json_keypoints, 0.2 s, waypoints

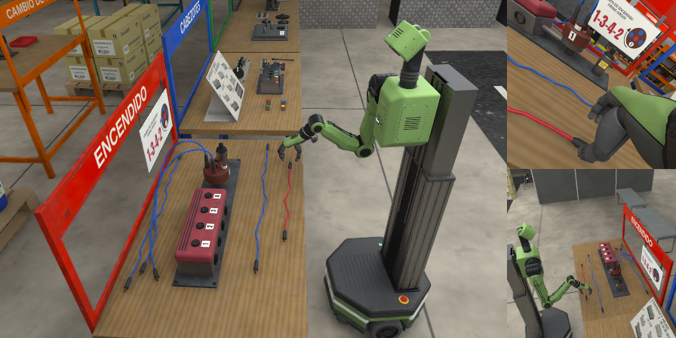R 451 -209 64, 5 -1 -100, 98 -20 5, 49, tips 15 14 124, 21 79 126, 4 79 125, -13 79 122. Base. Camera 679 1340 1149, -3 -81 -59, -100 6 -3
{"arm": {"points": [445.3, -207.9, 184.2, 417.2, -202.4, 62.6, 485.2, -216.4, 66.1], "thumb": [15.0, 14.4, 124.4], "index": [21.0, 78.7, 125.6], "middle": [4.3, 79.0, 125.4], "ring": [-12.6, 78.9, 121.6]}, "base": [0.0, 0.0, 0.000]}

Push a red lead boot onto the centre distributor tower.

{"arm": {"points": [444.3, -207.3, 179.7, 414.9, -202.4, 58.4, 482.8, -215.8, 61.2], "thumb": [15.5, 14.3, 124.3], "index": [21.7, 79.5, 125.0], "middle": [4.4, 78.9, 125.3], "ring": [-12.6, 78.9, 121.5]}}
